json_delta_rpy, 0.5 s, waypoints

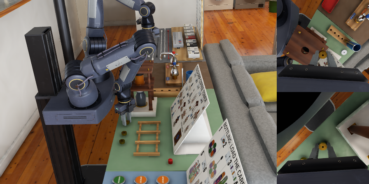R 242 -65 16, 0 1 -100, 61 79 0, 27. L 370 146 329, 0 0 -100, 86 51 0, 27. Base. Camera 474 -1479 933, -10 88 -46, 99 7 -7

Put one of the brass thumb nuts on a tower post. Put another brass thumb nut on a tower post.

{"right": {"position": {"x": 0.0, "y": 0.0, "z": 0.1}, "rotation": {"roll": 0.0, "pitch": -0.1, "yaw": 0.0}, "grip": 0.15}, "left": {"position": {"x": -0.2, "y": 0.6, "z": -31.0}, "grip": 0.15}, "base": {"forward": 0.0, "left": 0.2, "turn_left": 0.0}}
